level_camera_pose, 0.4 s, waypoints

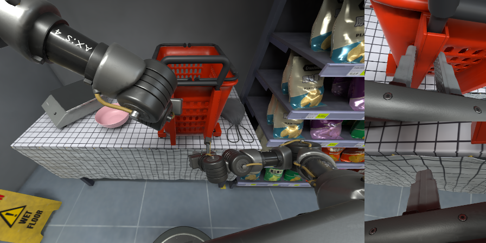R 63 591 357, -24 68 69, 96 6 28, 0. L -46 317 406, 11 55 83, 99 -1 -12, 27. Camera 642, 0 72 70, 100 0 0
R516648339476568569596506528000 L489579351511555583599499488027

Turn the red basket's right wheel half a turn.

R541650344464570561589505546000 L485578352512554583599498487000
